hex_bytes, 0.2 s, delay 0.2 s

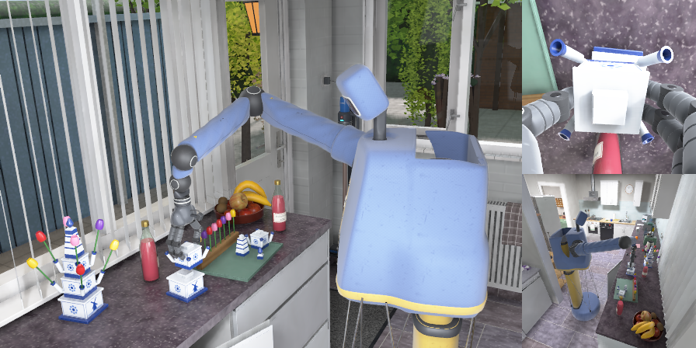R -311 835 1824, 1 100 0, -57 1 -82, 67, tips 0 -45 176, 15 44 178, -15 44 178. Base. Camera 1950, -1 29 96, 100 5 0

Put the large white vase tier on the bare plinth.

7F480D8258027FA813A84800800800800800800800800800800800800
